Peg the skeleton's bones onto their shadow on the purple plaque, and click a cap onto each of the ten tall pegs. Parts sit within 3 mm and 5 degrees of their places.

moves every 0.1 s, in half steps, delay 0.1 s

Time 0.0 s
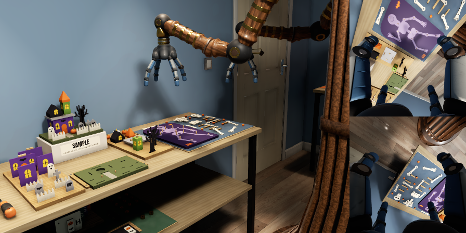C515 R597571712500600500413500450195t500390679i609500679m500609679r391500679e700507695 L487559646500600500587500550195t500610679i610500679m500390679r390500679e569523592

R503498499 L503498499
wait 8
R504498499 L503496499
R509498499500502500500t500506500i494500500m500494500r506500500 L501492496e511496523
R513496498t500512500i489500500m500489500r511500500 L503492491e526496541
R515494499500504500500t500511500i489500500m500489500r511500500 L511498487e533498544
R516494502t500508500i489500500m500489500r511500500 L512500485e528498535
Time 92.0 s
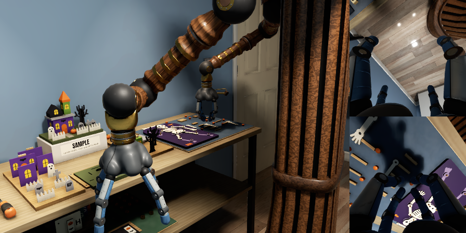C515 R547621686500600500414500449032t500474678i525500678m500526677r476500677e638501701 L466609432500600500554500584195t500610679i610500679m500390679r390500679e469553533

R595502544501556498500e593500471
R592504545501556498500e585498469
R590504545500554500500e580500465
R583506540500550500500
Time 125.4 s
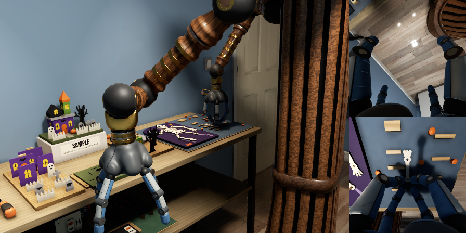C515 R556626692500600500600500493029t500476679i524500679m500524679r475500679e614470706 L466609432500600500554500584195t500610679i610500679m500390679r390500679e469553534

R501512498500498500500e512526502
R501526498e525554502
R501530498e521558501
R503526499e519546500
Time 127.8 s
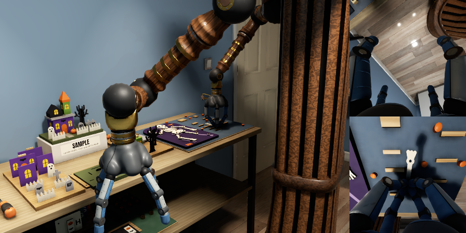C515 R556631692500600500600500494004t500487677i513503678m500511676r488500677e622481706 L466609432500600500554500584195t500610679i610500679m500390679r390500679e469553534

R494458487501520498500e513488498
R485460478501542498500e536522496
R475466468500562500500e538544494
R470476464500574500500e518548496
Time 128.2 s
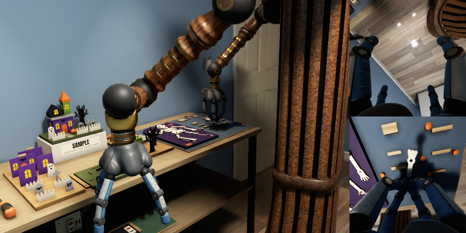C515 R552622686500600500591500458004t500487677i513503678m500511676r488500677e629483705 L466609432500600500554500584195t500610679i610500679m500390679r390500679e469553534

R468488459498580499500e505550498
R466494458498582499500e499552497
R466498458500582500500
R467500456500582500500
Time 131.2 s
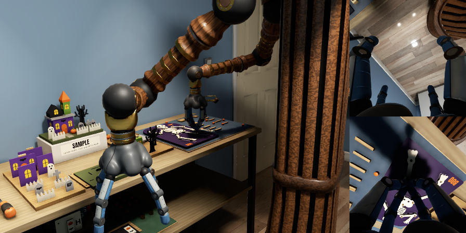C515 R524624655500600502416501446004t500487677i513503678m500511676r488500677e620537691 L466609432500600500554500584195t500610679i610500679m500390679r390500679e469553534

R503498499
hold
hold
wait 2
R501502498503500497500
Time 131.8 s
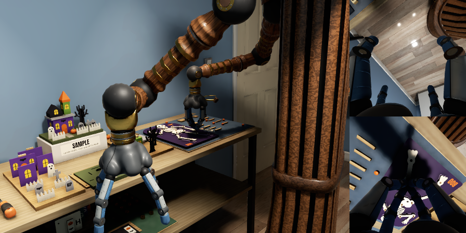C515 R524624655500600502417502445004t500487677i513503678m500511676r488500677e619537692 L466609432500600500554500584195t500610679i610500679m500390679r390500679e469553534

R499506497505500493500
R499512497505500493500
R499514497
R501516498
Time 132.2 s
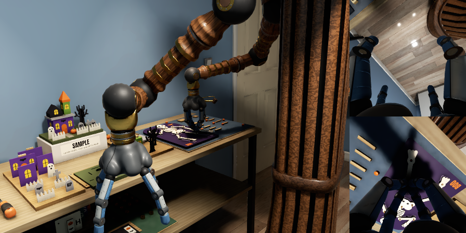C515 R523626655504600505417506445004t500487677i513503678m500511676r488500677e615538692 L466609432500600500554500584195t500610679i610500679m500390679r390500679e469553534

R503514499
R503512499e493498502
R503508499e493498502
hold
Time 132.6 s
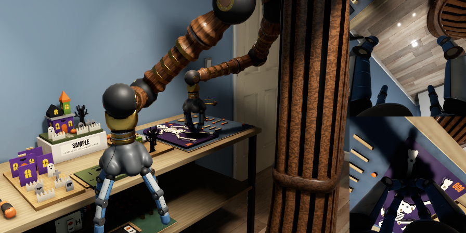C515 R524629655504600505417507445004t500487677i513503678m500511676r488500677e614538691 L466609432500600500554500584195t500610679i610500679m500390679r390500679e469553534

hold
hold
Rt500504497i492497495m500495497r506500496
Rt500499500i499497498m500502500r500500499
Rt500493501i506498500m500509502r493500501
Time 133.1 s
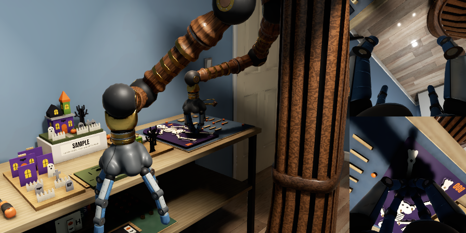C515 R524629655504600505417506445004t500487677i514502678m500510676r488500677e614538691 L466609432500600500554500584195t500610679i610500679m500390679r390500679e469553534

Rt500491501i508498501m500511503r490501502
Rt500493501i508499502
hold
R500490500t500502500i498500499m500498499r502500499
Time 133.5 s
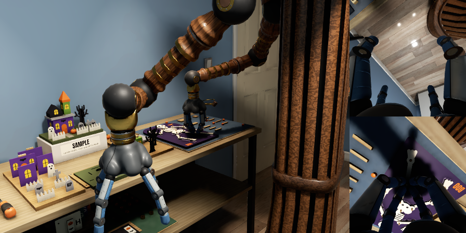C515 R524629655504600505417506445023t500478678i521500678m500521679r479500678e614538691 L466609432500600500554500584195t500610679i610500679m500390679r390500679e469553534

R500478500t500506498i492500497m500492497r508500497
R505466510500506500500t500501500i499500500m500499500r501500500
R513462530497520501500t500502499i497500499m500496499r503500499
R519470553497534503500t500498501i503500502m500503502r497500502
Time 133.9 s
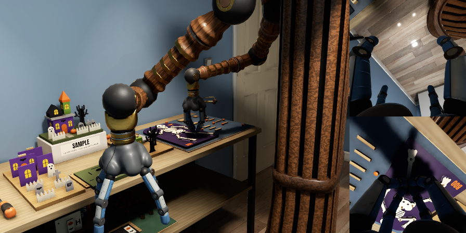C515 R524623658504600504413506451017t500481678i518500677m500517677r482500677e618536692 L466609432500600500554500584195t500610679i610500679m500390679r390500679e469553534

R525484573497544503500t500501500i498500500m500499500r501500500
R526498575496546505500t500504498i494500497m500494497r506500497
R524506570498542506500t500499501i501500501m500502501r499500501
R521508556499536504500
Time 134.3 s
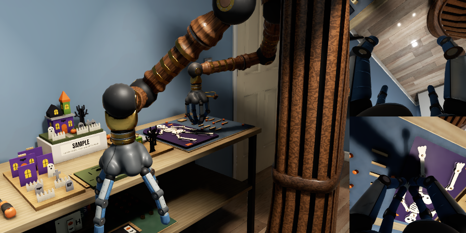C515 R529622672502600501403502478012t500483677i515500676m500515676r485500676e631538689 L466609432500600500554500584195t500610679i610500679m500390679r390500679e469553533

R516510544499528502500t500497502
R511512529501520503500
R508510520501514503500i501500500
R506508513500508500500
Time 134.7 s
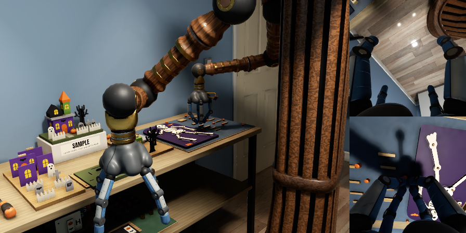C515 R532624681500600500400500497019t500480679i519500679m500519679r481500679e636540687 L466609432500600500554500584195t500610679i610500679m500390679r390500679e469553534

R504508508500504500500
hold
R501500498
hold
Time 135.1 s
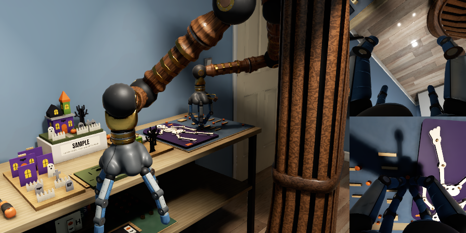C515 R532626682500600499400500500020t500480679i519500679m500519679r481500679e636541686 L466609432500600500554500584195t500610679i610500679m500390679r390500679e469553534

hold
hold
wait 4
R506508494
R510520489
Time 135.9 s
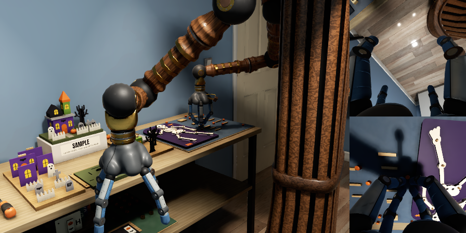C515 R533626682500600500400500500020t500480679i519500679m500519679r481500679e636541686 L466609432500600500554500584195t500610679i610500679m500390679r390500679e469553534

R510528491502500501500e499506496
R506528494
R503524497
R501520496
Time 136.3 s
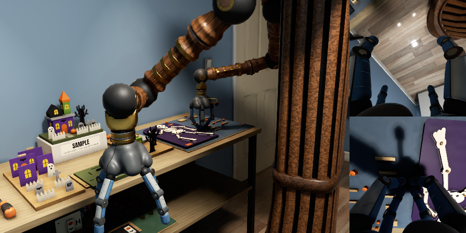C515 R534633681500600500400500500020t500480679i519500679m500519679r481500679e637543685 L466609432500600500554500584195t500610679i610500679m500390679r390500679e469553534

R501512498
R503506499
R501504498t500503500i497500500m501498500r503500500
Rt500505500i495500500m501496500r505500500
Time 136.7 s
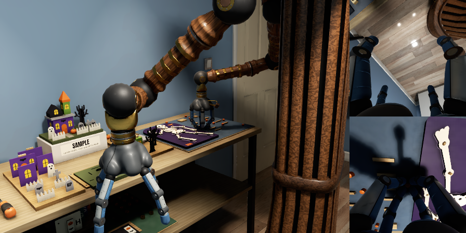C515 R534634681500600500400500500017t500481679i519500679m500518679r482500679e637543684 L466609432500600500554500584195t500610679i610500679m500390679r390500679e469553534

hold
Rt500503499i497500499m500497499r503500499
Rt500505497i493500496m500494496r507500496
Rt500508495i489500493m500490494r511500493
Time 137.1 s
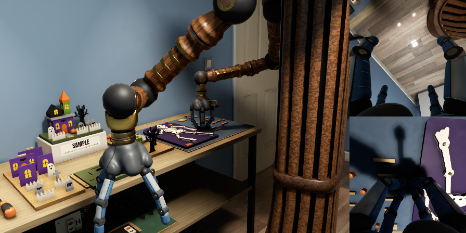C515 R534634681500600500400500500012t500483679i516500679m500515678r485500679e636543684 L466609432500600500554500584195t500610679i610500679m500390679r390500679e469553534

Rm500490494
Rt500507496m500491495r510500494
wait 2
R501490498
R499476497
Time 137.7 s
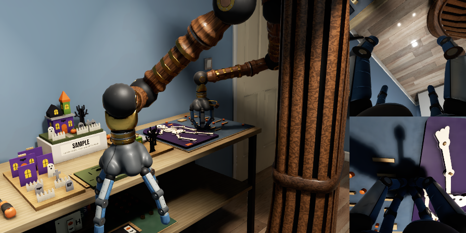C515 R534634680500600500400500500010t500484678i515500678m500514677r486500678e636543684 L466609432500600500554500584195t500610679i610500679m500390679r390500679e469553534

R498460499
R491450501
R464450504
R435458509
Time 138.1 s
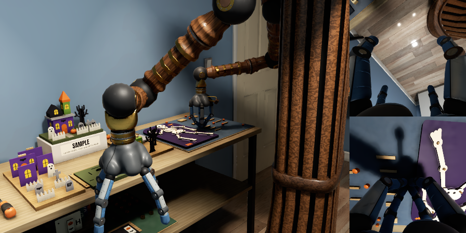C515 R532626681500600500400500500010t500484678i515500678m500514677r486500678e634540687 L466609432500600500554500584195t500610679i610500679m500390679r390500679e469553534

R419476512
R418494511e414494516
R433504508
R451508506
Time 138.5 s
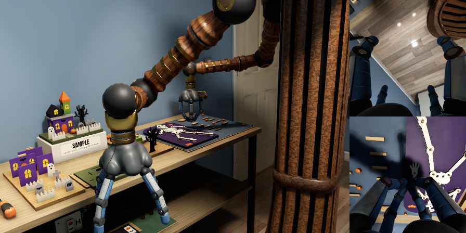C515 R513622684501600500400501500010t500484678i515500678m500514677r486500678e617539690 L465609432500600500554500584195t500610679i610500679m500390679r390500679e469553534

R467510503
R478510503
R489508502
R496506499
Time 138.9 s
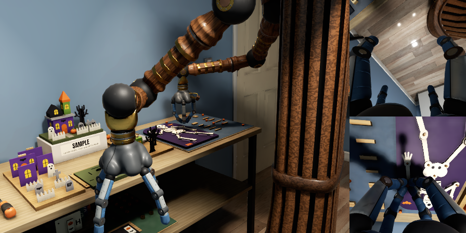C515 R508624685500600500400500500010t500484678i515500678m500514677r486500678e611540690 L466609432500600500554500584195t500610679i610500679m500390679r390500679e469553533

R501504498
hold
hold
hold
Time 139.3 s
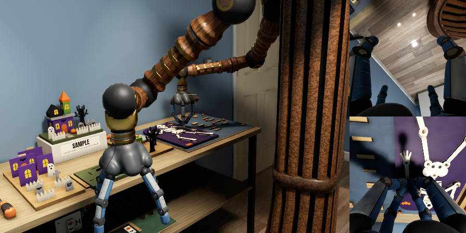C515 R508625685500600500400500500010t500484678i515500678m500514677r486500678e611541690 L466609432500600500554500584195t500610679i610500679m500390679r390500679e469553533

hold
R500506500
R500514500t500505498i492500496m500494497r508501496
R500516500t500502499i497500499m500498499r503500499
R500510500t500499500i501500500m500501500r499500500
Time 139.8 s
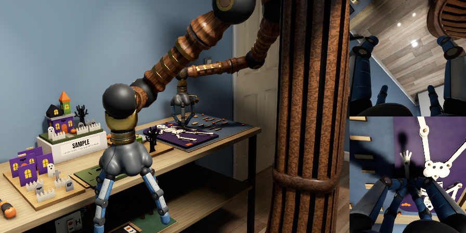C515 R507628685500600500400500500011t500484678i516500678m500515678r485500678e611542689 L466609432500600500554500584195t500610679i610500679m500390679r390500679e469553534

Rt500499500i501500500m500501500r499500500
R503500499t500498499i502500499m500502499r498500499
Rt500498499i502500499m500502499r498500499
Rt500498500i502500500m500502500r498500500
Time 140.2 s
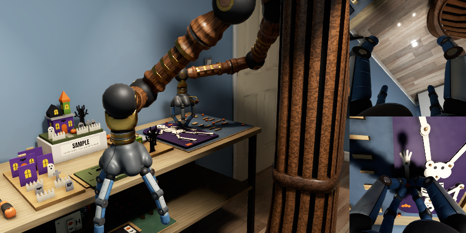C515 R507629685500600500400500500015t500482677i517500678m500516677r483500678e611542689 L466609432500600500554500584195t500610679i610500679m500390679r390500679e469553533

Ri502500500r497500500
Rt500500501i500500501m500501502r500500501
R503492499t500503501i497500501m500499502r503500501
R503486497t500504501i497500501m500497501r503500501
Rt500505500i496500500m500495500r504500500
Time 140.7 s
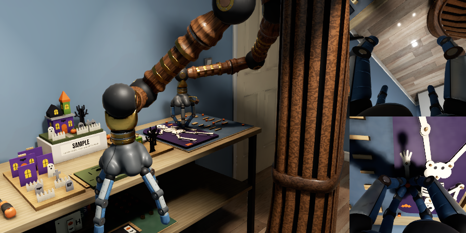C515 R508627685500600500400500500014t500483679i517500679m500517679r483500679e611542689 L466609432500600500554500584195t500610679i610500679m500390679r390500679e469553534

R501494498t500505500i495500500m500495500r505500500
R500498500t500505500i495500500m500495500r505500500
R500502500t500505500i495500500m500494500r505500500
R503510499t500501499i499500499m500498499r502500499
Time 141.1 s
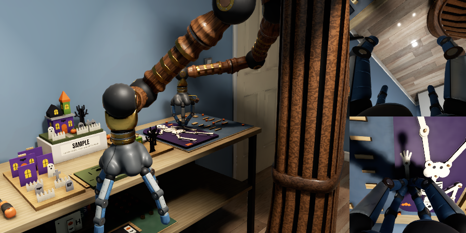C515 R508627685500600500400500500006t500488680i513500680m500513680r487500680e611542689 L466609432500600500554500584195t500610679i610500679m500390679r390500679e469553534

R503516499t500504497i494500496m500494496r506500496
R503522499t500506496i491500495m500491494r509500495
R503526499i492500496r508500496
R503526499m500492496r508500496
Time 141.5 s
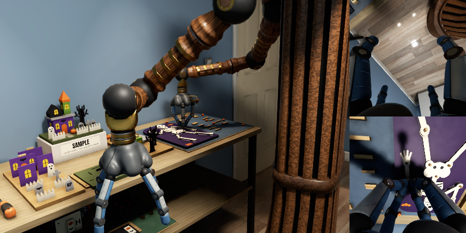C515 R507628685499600501400499500004t500488679i513500679m500512679r488500679e611542689 L466609431500600500554500584195t500610679i610500679m500390679r390500679e469553534

hold
hold
R503512499t500503499i496500498m500496498r504500498
R503498499t500501500i499500500m500499500r500500501e496494505
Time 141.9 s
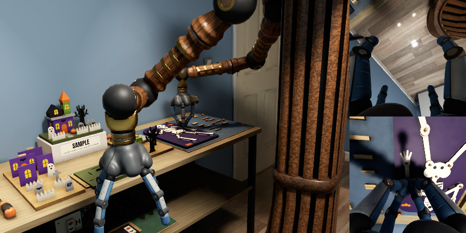C515 R507628685499600501400499500004t500488679i512500679m500512679r488500679e611542689 L466609431500600500554500584195t500610679i610500679m500390679r390500679e469553534

R500482500t500499500i501500500m500501500r499500500
R495470507t500498500i502500500m500502500r498500500
R479468535t500495499i504500499m500505499r496500499
R458476566t500492500i508500500m500508500r492500500
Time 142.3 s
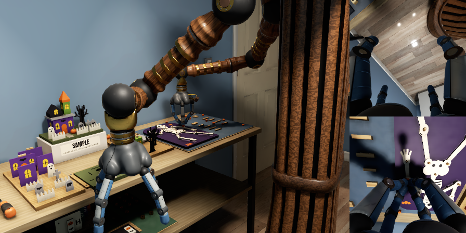C515 R506624687500600500400500500008t500486679i514500679m500514679r486500679e609539691 L465609432500600500554500584195t500610679i610500679m500390679r390500679e469553534

R438486591t500493500e428468513
R430496602e414466510
R433500599e412470503
R441504589r499500500e414476497
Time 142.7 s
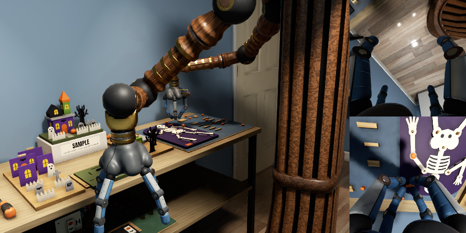C515 R493622708500600499400500500023t500479679i521500679m500521679r479500679e592532693 L466609432500600500554500584195t500610679i610500679m500390679r390500679e469553534

R453506573
R464508555
R475510540
R484512526
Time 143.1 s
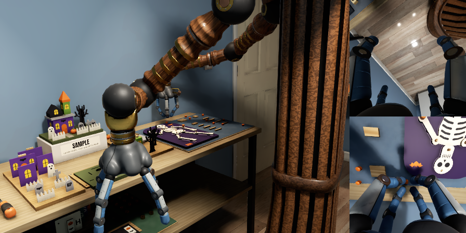C515 R483623723500600499400500500023t500479679i522500679m500521679r479500679e579529691 L466609432500600500554500584195t500610679i610500679m500390679r390500679e469553533

R491510514
R496506505
hold
R503500499
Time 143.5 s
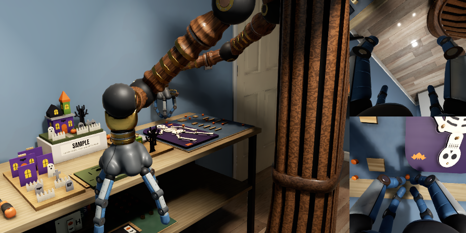C515 R481626726500600500400500500023t500479679i522500679m500521679r479500679e576530690 L466609432500600500554500584195t500610679i610500679m500390679r390500679e469553533

hold
hold
hold
R506508494
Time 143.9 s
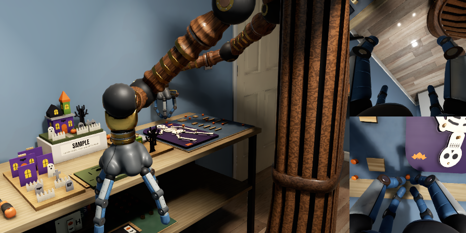C515 R481626726500600500400500500023t500479679i522500679m500521679r479500679e577530690 L466609432500600500554500584195t500610679i610500679m500390679r390500679e469553533

R510518489
R510526489
R506528494
R503526497
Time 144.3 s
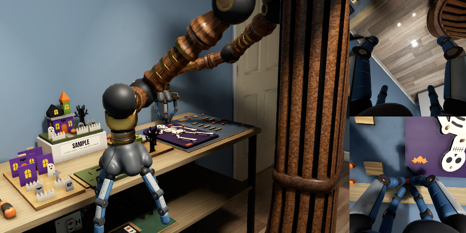C515 R482631724500600500400500500023t500479679i522500679m500521679r479500679e578533689 L466609432500600500554500584195t500610679i610500679m500390679r390500679e469553533

R501520498
R501512498500500500500
R503506499
hold
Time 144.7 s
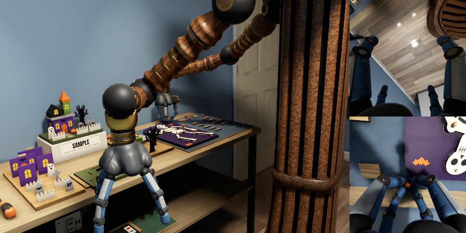C515 R482634724500600500400500500023t500479679i522500679m500521679r479500679e576534688 L466609432500600500554500584195t500610679i610500679m500390679r390500679e469553533

hold
Rt500503500i497500500m500497500r503500500
Rt500505500i495500500m500495500r505500500
Rt500505500m500494500
Rt500505500i494500500m500494500r506500500
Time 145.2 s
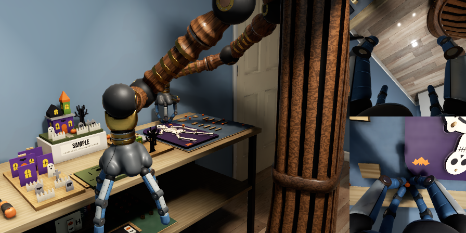C515 R482634724499600500400499500016t500483679i518500679m500519680r482500679e576534688 L466609432500600500554500584195t500610679i610500679m500390679r390500679e469553533

R505506498t500502499i496500498m500495498r504500498
Rt500505497i492500496m500490495r508500496
Rt500508495i488500493m500487492r512500493
hold
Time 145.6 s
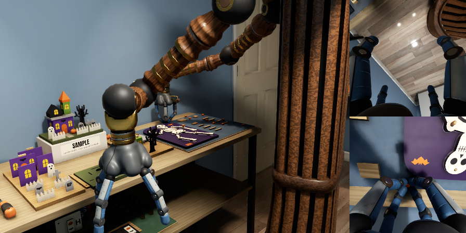C515 R482634724499600500400499500010t500486678i515500678m500516678r485500678e576534688 L466609432500600500554500584195t500610679i610500679m500390679r390500679e469553533

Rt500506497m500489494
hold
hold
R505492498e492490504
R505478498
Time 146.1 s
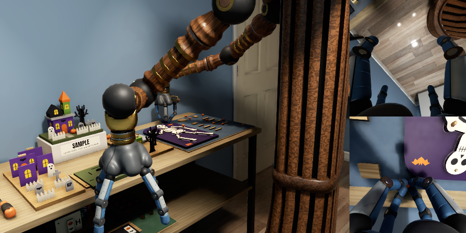C515 R482633724500600500400500500010t500486678i515500678m500515678r486500678e577533688 L466609432500600500554500584195t500610679i610500679m500390679r390500679e469553533

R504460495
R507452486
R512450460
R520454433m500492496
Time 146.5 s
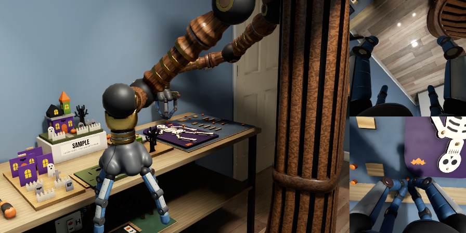C515 R483625720500600500400500500004t500488677i511500676m500511676r489500676e582531692 L466609432500600500554500584195t500610679i610500679m500390679r390500679e469553533

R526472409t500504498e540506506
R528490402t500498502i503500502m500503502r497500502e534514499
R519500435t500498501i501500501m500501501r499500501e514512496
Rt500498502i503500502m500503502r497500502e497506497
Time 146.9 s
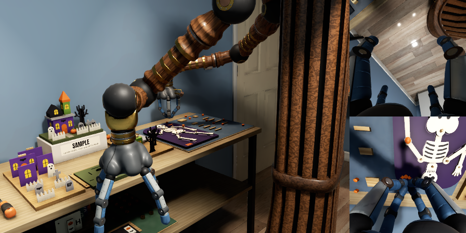C515 R488621703499600501400499500007t500487678i513500678m500513678r487500678e591533692 L466609432500600500554500584195t500610679i610500679m500390679r390500679e469553533

Rt500501500i500501500m499500500r501500500
R500498500500500500500t500503499i496500498m500496498r504500498
R499496508t500498499i501500499m500501499r499500499
R496494522t500486501i516500501m500515501r484500501
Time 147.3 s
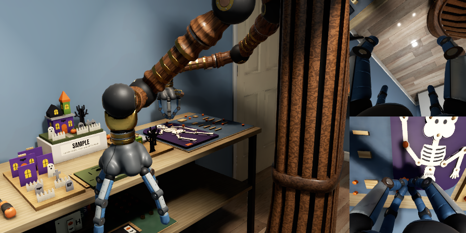C515 R488621704500600501400500500006t500487678i513500677m500513677r488500677e591533692 L466609432500600500554500584195t500610679i610500679m500390679r390500679e469553534

R490492541t500475501i524500501m500524501r472500501
R484490558t500474501i529500502m500529502r471500502
R484488562t500482500i520500501m500520501
R487488555500500500500
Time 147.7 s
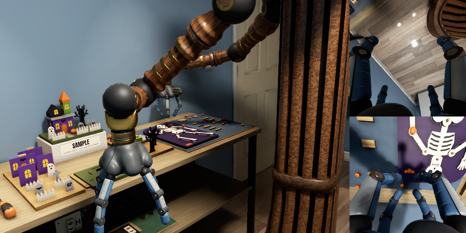C515 R484619717500600500400500500066t500457679i543500679m500542679r457500679e586530693 L466609432500600500554500584195t500610679i610500679m500390679r390500679e469553533

R490490541r497500500
R494494530500500500500
R496494518
R499496510
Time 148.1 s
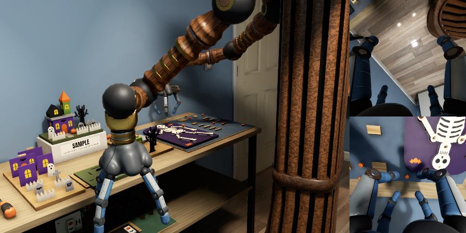C515 R483618722500600499400500500069t500456679i545500679m500544679r456500679e581528693 L466609432500600500554500584195t500610679i610500679m500390679r390500679e469553533

hold
R502498501
hold
hold
R501498498
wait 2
R501500496500510500500t500502500i499500500m500499500r502500500e492496499
